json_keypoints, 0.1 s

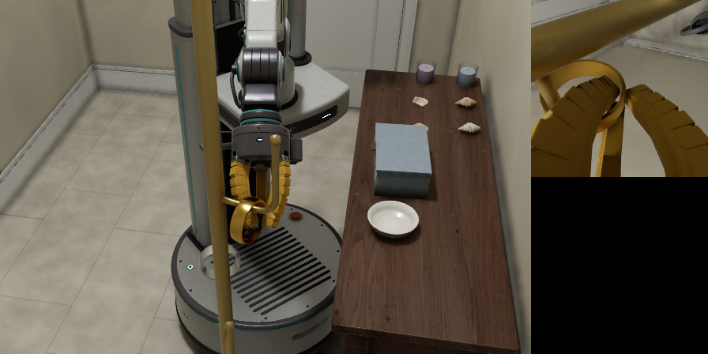R 645 -413 322, 62 -44 -66, -53 39 -75, 7. Camera 1238 -798 970, -65 44 -62, 56 83 -1
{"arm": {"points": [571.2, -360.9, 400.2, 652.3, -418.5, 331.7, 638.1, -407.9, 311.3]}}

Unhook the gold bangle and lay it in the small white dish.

{"arm": {"points": [571.6, -358.4, 400.2, 652.1, -415.4, 331.1, 641.4, -407.0, 314.9]}}
